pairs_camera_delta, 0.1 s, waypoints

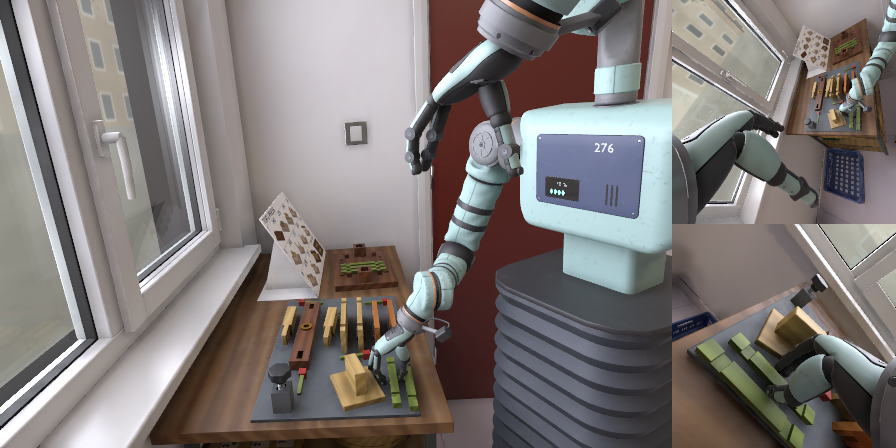R 114 314 847, 12 96 26, -99 12 2, 22, tips 13 22 105, 18 56 105, 4 57 105. L 129 -60 415, 8 96 27, 71 13 -69, 81, tips 13 10 103, 18 -89 104, 3 -90 105. Base. Camera 557, -8 -96 -27

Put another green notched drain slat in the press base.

R: position x=+0 y=+0 z=+0 grip=-15 thumb thumb_x=+1 thumb_y=+11 thumb_z=-2 index index_x=+0 index_y=-7 index_z=-2 middle middle_x=+0 middle_y=-7 middle_z=-3 | L: position x=+0 y=+0 z=+0 | base forward=+0 left=+0 turn_left=+0.0
